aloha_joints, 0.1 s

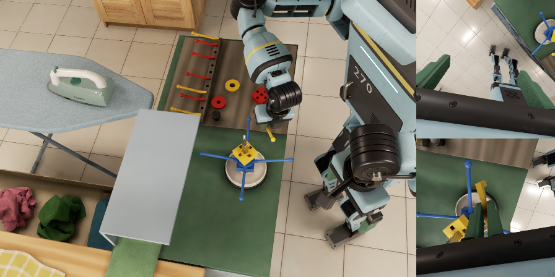R joints 111 22 -107 115 88 -88 13, 376 -99 178, 14 -23 -96, -97 16 -18, 7. L joints -12 145 39 83 140 -100 27, 401 312 519, 0 0 -100, 0 -100 0, 110. Torso joints 514. Base. Camera 698 519 1323, -10 -49 -87, -93 37 -10
[-0.203, 2.526, 0.677, 1.455, 2.441, -1.737, 0.463, 1.00, 1.938, 0.380, -1.863, 2.011, 1.535, -1.531, 0.219, 0.07, 0.514, 0.000, 0.000, 0.000]

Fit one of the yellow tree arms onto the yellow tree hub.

[-0.206, 2.526, 0.677, 1.455, 2.441, -1.735, 0.463, 1.00, 1.927, 0.254, -1.827, 1.841, 1.523, -1.510, -0.025, 0.00, 0.515, 0.000, 0.000, 0.000]
